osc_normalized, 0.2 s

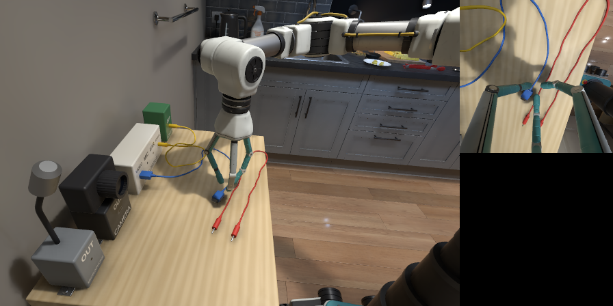R 527 -113 32, 1 3 -100, -96 29 0, 23, tips 0 -18 199, 16 9 199, -15 9 199. Camera 481 338 445, 9 -81 -58, -99 -15 6

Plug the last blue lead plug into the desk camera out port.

[0.016, 0.042, -0.033, 0.000, 0.000, 0.000, 0.73, 0.000, 0.000, 0.000, 0.000, 0.000, 0.000, 0.000, 0.000, 0.000]
